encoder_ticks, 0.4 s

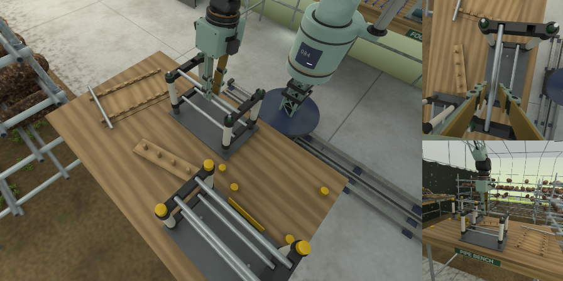R joints 4 36 101 0 35 -95, 846 -61 232, 14 -1 -99, -99 -1 -14, 33. Torso joints 150. Camera 1248 312 777, -39 -36 -85, -69 72 1
2097,2455,3196,2050,2450,971,33,150

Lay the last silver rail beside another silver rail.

2128,2449,3134,2058,2509,950,34,150
